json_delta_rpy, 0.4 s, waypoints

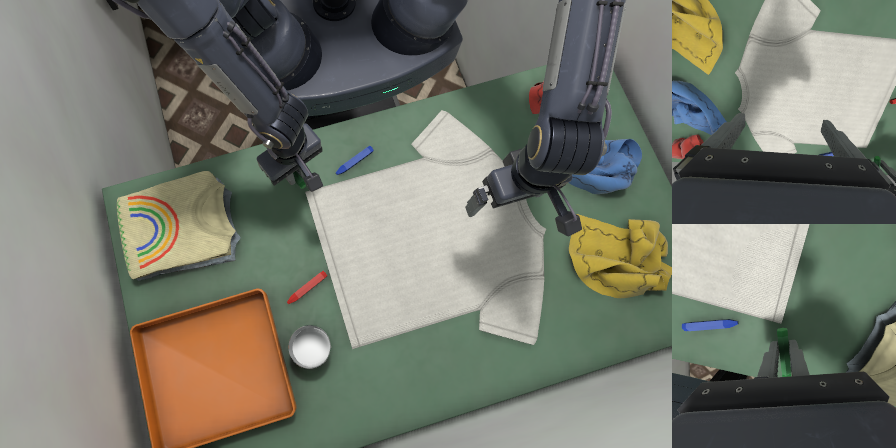R 302 -179 63, 4 1 -100, 36 -93 0, 15. L 496 143 193, 0 0 -100, 0 -100 0, 110. Base. Camera 653 -196 984, -24 7 -97, 29 96 0

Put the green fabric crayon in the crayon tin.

{"right": {"position": {"x": 123.5, "y": -28.1, "z": 77.4}, "rotation": {"roll": 7.5, "pitch": -19.0, "yaw": -10.4}, "grip": 0.09}, "left": {"position": {"x": 0.2, "y": 0.0, "z": 0.0}, "rotation": {"roll": 0.0, "pitch": -0.1, "yaw": 0.0}}, "base": {"forward": 0.2, "left": -0.2, "turn_left": 0.0}}
